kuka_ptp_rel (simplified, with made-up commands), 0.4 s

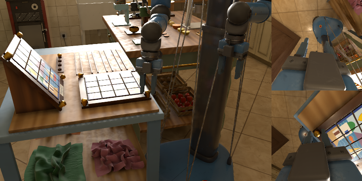R joints -35 1 97 -1 -85 6, 418 12 929, 19 10 -98, 48 -87 0, 32. L joints 4 -41 139 0 -99 -4, 190 223 995, 0 0 -100, 0 -100 0, 56. Torso joints 842. Base. Camera 1085 626 1399, -62 -63 -46, -71 70 -1

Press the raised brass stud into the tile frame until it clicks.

R: PTP_REL {A1 0.26, A2 2.88, A3 -1.88, A4 0.50, A5 -5.43, A6 -0.30}
L: PTP_REL {A1 0.16, A2 0.06, A3 -0.05, A4 0.01, A5 -0.03, A6 -0.15}
